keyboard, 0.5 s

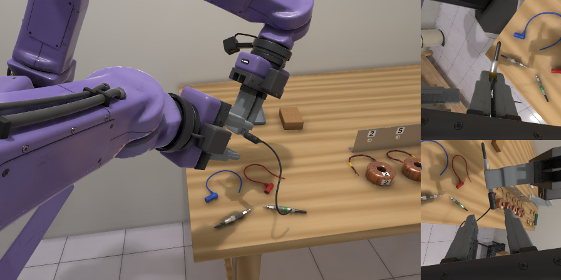R 28 269 386, 59 57 56, 41 -82 40, 40. L 39 296 463, -41 84 -35, 70 54 47, 9. Camera 494, -2 57 82, 100 4 0

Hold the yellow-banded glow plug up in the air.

R> d6 f4 w4 L> a3 s9 i1 q4 j3 x9
